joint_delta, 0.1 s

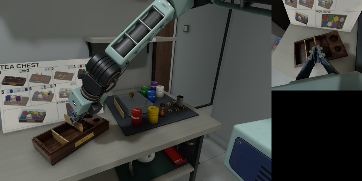R joints -5 69 55 110 48 -47 102, 472 446 89, 50 39 -77, 62 -78 0, 3. Torso joints 436. Camera -45 353 393, 90 -24 -36, -26 -97 0

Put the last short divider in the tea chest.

R498506497497494499503497
